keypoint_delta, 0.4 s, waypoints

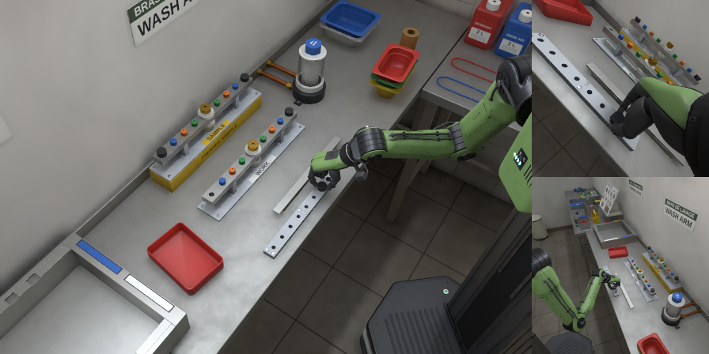R 174 1153 884, 0 100 0, -95 0 31, 13, tips 15 26 124, 15 65 125, 6 44 74, -10 40 66. Base. Camera 1183, 1 79 62, 100 -1 0

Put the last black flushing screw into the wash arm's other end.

R486471497488499503513499496t502515496i502488496m500500495r500500495 B500500500
